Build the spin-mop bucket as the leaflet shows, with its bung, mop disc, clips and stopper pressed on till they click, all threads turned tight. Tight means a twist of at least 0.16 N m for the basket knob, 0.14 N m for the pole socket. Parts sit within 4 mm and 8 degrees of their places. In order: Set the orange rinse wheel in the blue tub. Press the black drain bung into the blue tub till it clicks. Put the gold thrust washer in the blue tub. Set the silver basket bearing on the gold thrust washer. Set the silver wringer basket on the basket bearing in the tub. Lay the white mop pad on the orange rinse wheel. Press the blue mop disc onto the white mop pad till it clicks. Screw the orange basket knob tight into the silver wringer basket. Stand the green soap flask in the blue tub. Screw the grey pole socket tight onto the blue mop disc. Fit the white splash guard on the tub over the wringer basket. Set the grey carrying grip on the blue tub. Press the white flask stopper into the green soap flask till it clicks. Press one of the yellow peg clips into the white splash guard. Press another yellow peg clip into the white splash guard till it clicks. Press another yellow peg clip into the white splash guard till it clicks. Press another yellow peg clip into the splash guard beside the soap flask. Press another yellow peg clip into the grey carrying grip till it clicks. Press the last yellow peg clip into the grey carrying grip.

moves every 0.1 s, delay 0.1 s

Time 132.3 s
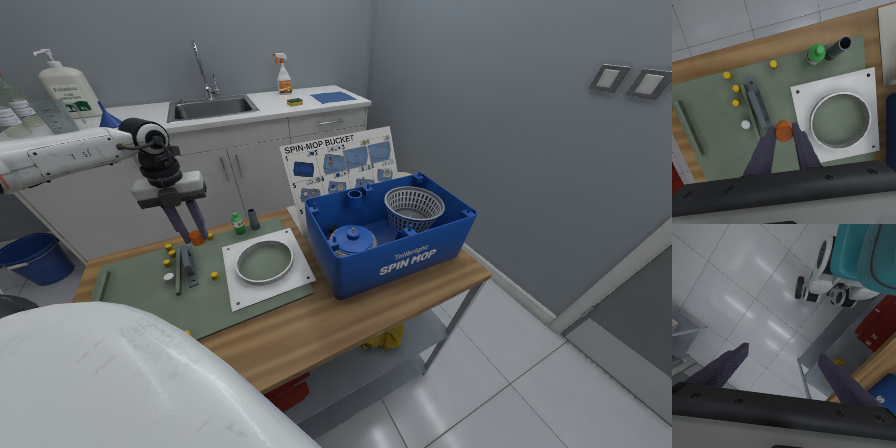C540 R595563233500600500417500556128e620523168 L410604366501600500594499535030e380534296 E534540

L500457500
L500463500
L500473500
L500483500
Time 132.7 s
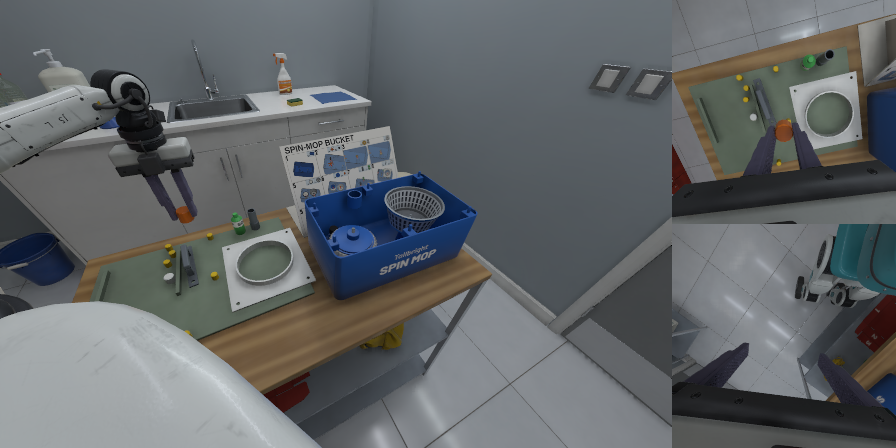C540 R595563233500600500417500556128e620523168 L409586365500600500594500534030e380534297 E534540

L500491500
hold
hold
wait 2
B500500499
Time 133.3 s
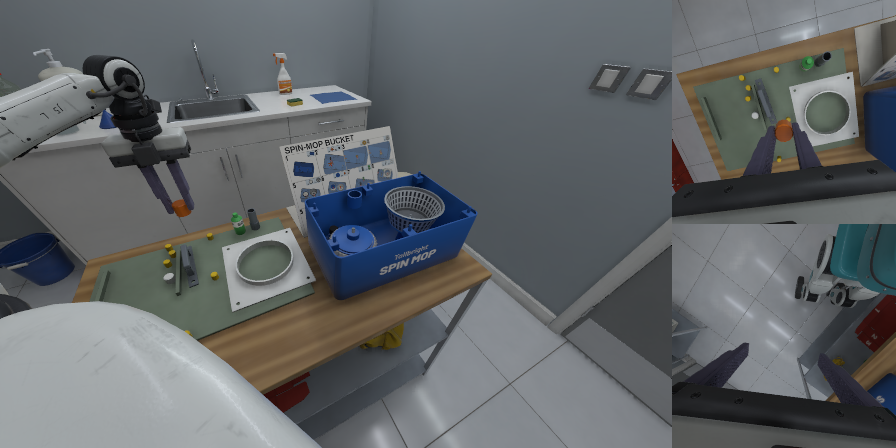C540 R595563233500600500417500556128e620523168 L409585365500600500594500535030e381534298 E534540

B502500492
B506500479
L501500501 B510500464
R501501500 L502500501 B514499452
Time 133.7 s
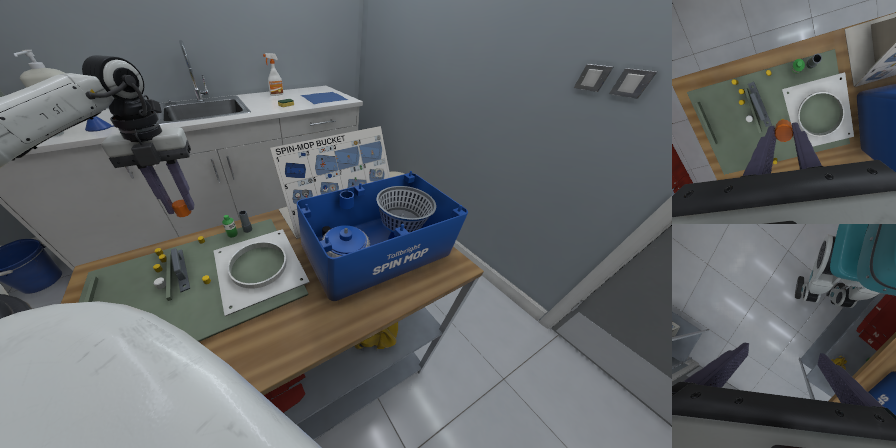C540 R595563233500600500417500556128e620523168 L410585365501600500594499535030e381534298 E534540

L502500501500500501500 B517499442
R501500499 B519499434
B519499430
L501499500 B519499429
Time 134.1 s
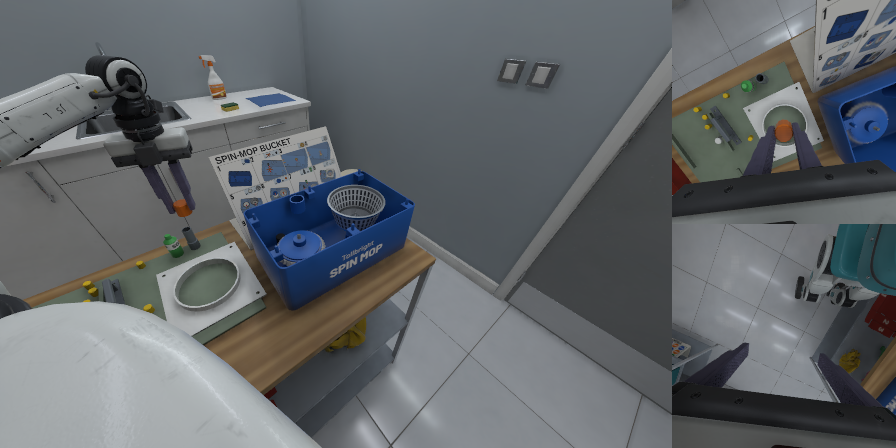C540 R595563233500600500417500556128e621524170 L410585366500600500594500534030e378534294 E534540

B519499432
L500500500 B518499438
B515499447
B511499459
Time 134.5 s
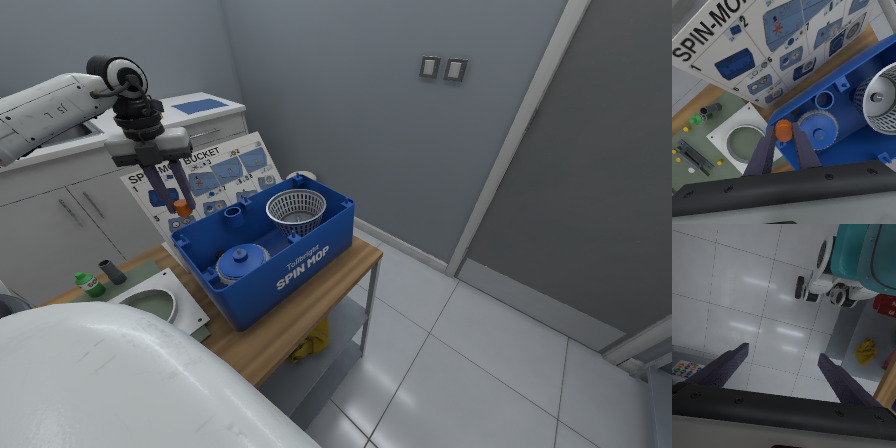C540 R595563233500600500417500556128e620524167 L410585366500600500594500534030e381534298 E534540

L498499499 B507499472
R499500500 B504500487
R499500501 L498500499
hold
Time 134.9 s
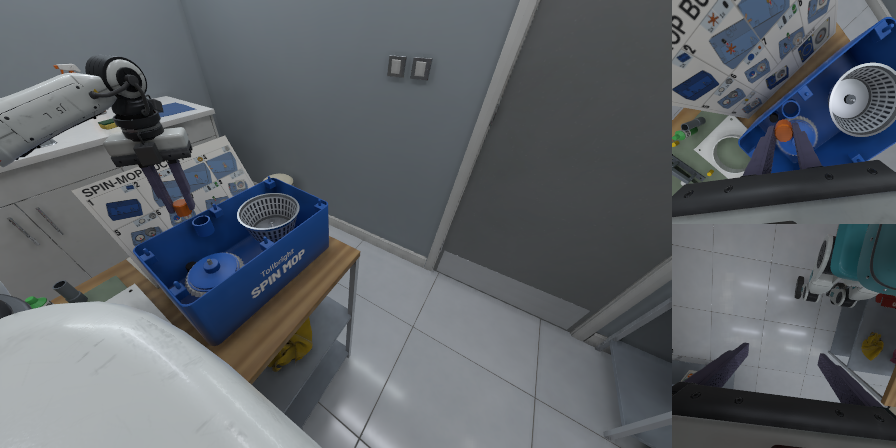C540 R595564233500600500417500556128e620524168 L409585365500600500594500535030e381534298 E534540

hold
hold
hold
hold
L501495501
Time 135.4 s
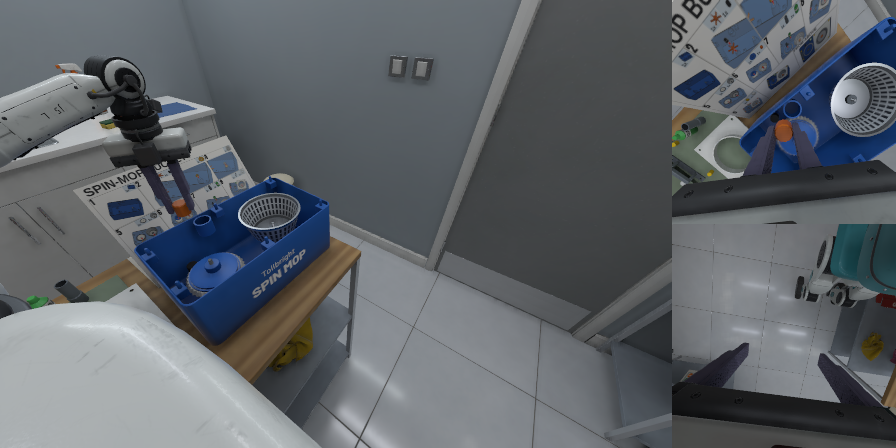C540 R595563233500600500417500556128e620523168 L409585365500600500594500535030e381534298 E534540

L505491502500499500500
L514493506500495500500
L523499510500492500500
L534506515500489500500
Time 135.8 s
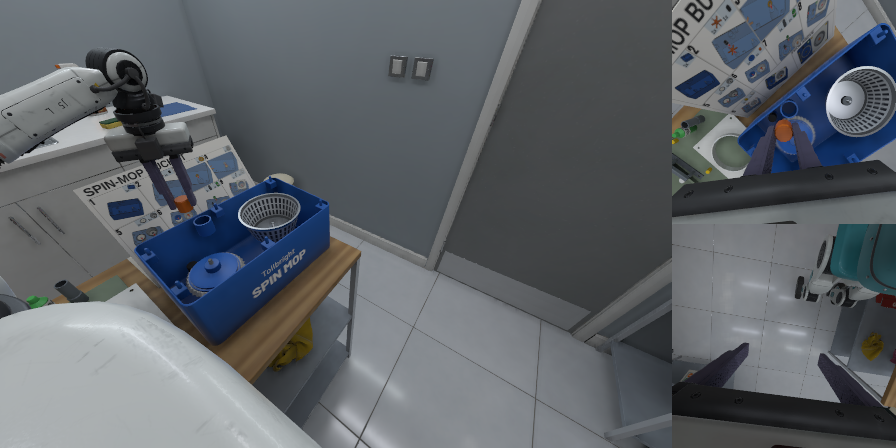C540 R595563233500600500417500556128e620524168 L414582367500600500592500539030e384535303 E534540

L541511519500487500500
L544514520500486500500
L545516520501486500500
L544517520501486500500
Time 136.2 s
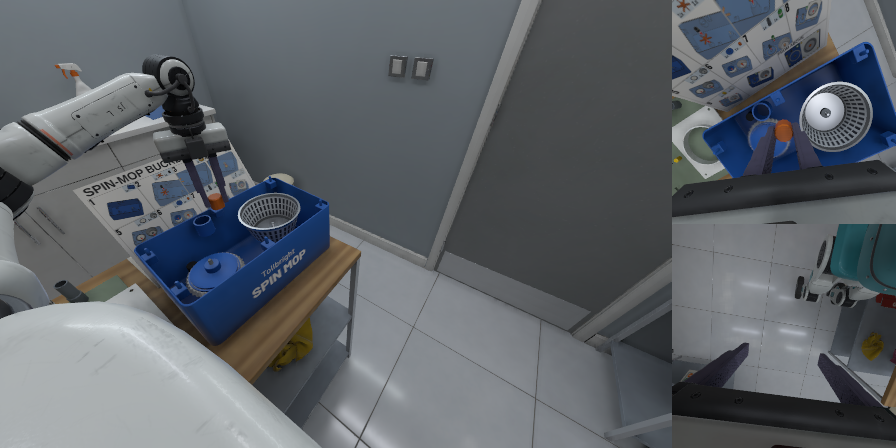C540 R595563233500600500417500556128e620523168 L432587375500600499582500557030e395539315 E534540

L542518519501486500500
L537522516501488500500
L530526513500491500500
L520526510500494499500
